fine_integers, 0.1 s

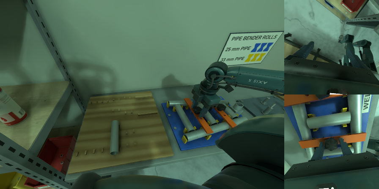R 326 -425 78, 0 -1 -100, -98 17 -1, 48. L 201 421 175, 0 0 -100, 8 -100 0, 110. Base. Head -24 40. Camera 107 -34 480, 70 -31 -64, -41 -91 0
32617,-42524,7819,20177,-24071,117,4782,20072,42116,17505,-31345,-1284,-4,11000,0,0,0,-4171,6983

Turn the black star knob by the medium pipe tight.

32663,-42665,8319,20227,-24131,57,8782,20086,42084,17519,-31344,-1285,-4,11000,-3,-4,0,-4164,6984
